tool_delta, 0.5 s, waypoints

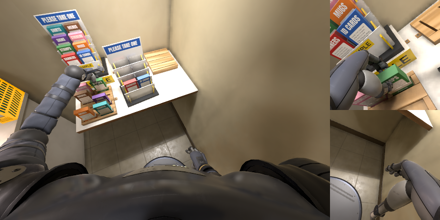R 141 685 59, -11 99 -6, -9 5 99, 96, tips 15 -12 123, 21 106 124, 4 106 125, -13 107 122, -28 104 102. L -445 530 521, -5 99 13, 38 14 -91, 21, tips 15 -29 124, 24 -64 125, 6 -64 125, -10 -40 63, -21 -40 57. Base. Camera 1436, 0 87 50, 100 0 0

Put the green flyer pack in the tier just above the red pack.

R500500500i500500500r500500500 L524499398500500499485t501486496i499508498m500506497r500500495l500500497 B500500500
